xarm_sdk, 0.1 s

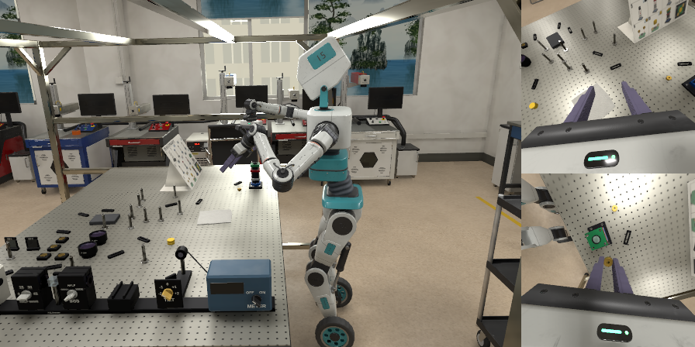R 499 -231 226, 0 1 -100, 95 -31 0, 20. L 525 217 233, 65 -17 -74, -25 -97 0, 65. Base. Camera -1 1916 741, 20 -94 -29, -98 -20 -2
right.set_servo_cartesian([498.6, -231.4, 226.1, -179.9, -0.4, 72.1])
right.set_gripper_position(134)
left.set_servo_cartesian([524.5, 216.9, 232.9, 179.8, -42.2, -14.2])
left.set_gripper_position(429)
base.move(0.0, 0.0, 0.0)

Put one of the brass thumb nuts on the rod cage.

right.set_servo_cartesian([498.4, -225.6, 223.1, -179.9, -0.4, 94.1])
right.set_gripper_position(0)
left.set_servo_cartesian([524.4, 217.0, 232.9, 179.8, -42.2, -14.2])
